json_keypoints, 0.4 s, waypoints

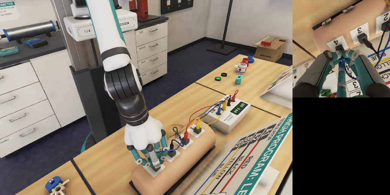R 749 -85 144, 22 14 -96, 91 33 26, 8, tips 0 -10 148, 13 1 147, 7 12 149, -6 11 148, -10 -1 146. Base. Camera 1013 -244 581, -71 40 -58, 52 85 -6
{"arm": {"points": [722.1, -101.6, 259.8, 735.9, -89.4, 140.4, 761.6, -79.9, 147.7], "thumb": [0.0, -9.5, 147.7], "index": [13.3, 0.7, 147.4], "middle": [6.6, 12.5, 148.9], "ring": [-6.2, 11.3, 147.6], "little": [-10.4, -0.6, 145.6]}, "base": [0.0, 0.0, 0.000]}

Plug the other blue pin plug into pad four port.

{"arm": {"points": [722.2, -100.5, 254.9, 728.3, -91.1, 133.3, 769.5, -75.9, 145.0], "thumb": [0.0, -20.5, 146.7], "index": [21.3, -2.2, 147.5], "middle": [11.6, 19.5, 148.9], "ring": [-11.2, 18.3, 147.6], "little": [-18.4, -3.6, 145.6]}, "base": [0.0, -0.1, 0.000]}
